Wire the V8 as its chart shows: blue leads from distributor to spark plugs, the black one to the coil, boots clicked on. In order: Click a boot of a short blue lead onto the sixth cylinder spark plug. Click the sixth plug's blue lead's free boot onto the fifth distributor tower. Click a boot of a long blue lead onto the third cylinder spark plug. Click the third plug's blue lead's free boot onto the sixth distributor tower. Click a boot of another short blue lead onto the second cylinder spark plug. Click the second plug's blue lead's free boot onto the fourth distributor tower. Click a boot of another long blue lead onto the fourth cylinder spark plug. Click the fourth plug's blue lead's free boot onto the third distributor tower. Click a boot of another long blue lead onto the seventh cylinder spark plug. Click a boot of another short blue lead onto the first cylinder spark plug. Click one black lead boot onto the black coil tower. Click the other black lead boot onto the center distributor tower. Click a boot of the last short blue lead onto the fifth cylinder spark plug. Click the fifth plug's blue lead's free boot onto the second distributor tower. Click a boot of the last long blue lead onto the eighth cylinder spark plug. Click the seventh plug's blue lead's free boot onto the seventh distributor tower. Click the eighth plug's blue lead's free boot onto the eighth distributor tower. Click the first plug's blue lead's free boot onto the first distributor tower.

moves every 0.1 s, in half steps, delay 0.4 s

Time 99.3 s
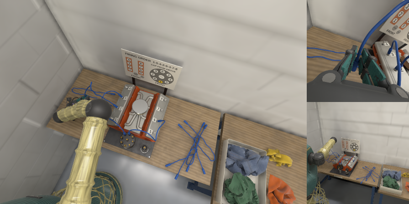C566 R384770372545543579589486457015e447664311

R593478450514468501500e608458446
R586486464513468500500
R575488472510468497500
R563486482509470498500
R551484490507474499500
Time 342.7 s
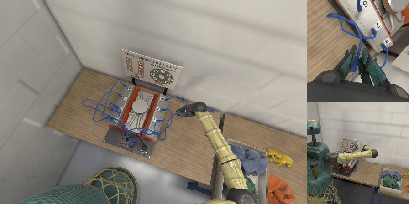C566 R564761345472594521480473594015e599676218

B465500489
B453501484
B446501481
B443501482
B444501483
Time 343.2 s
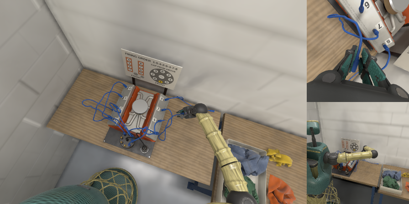C566 R564762339472594521481474595015e597676207

R498502501 B451501484
B461501487
B474500492
hold
hold
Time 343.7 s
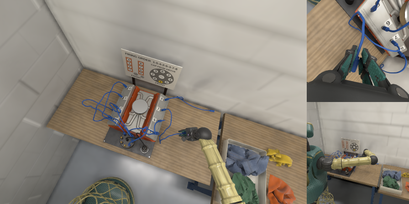C566 R565761303473594523487473595015e591676174

hold
hold
hold
hold
hold
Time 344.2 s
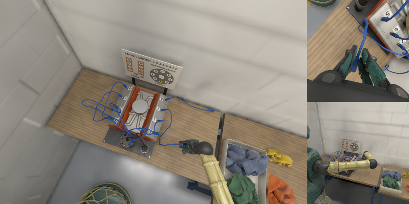C566 R565761288474594524490473596015e587676158

hold
hold
hold
R494470499503504500500
R491442502505506503500
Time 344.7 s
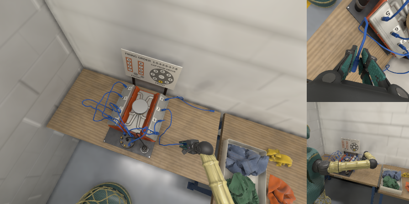C566 R565761288474594524490473596015e587676158

R484422503508508504500
R477416503510510502500
R464408506514512501500
R451404509517512499500
R434404510519512495500
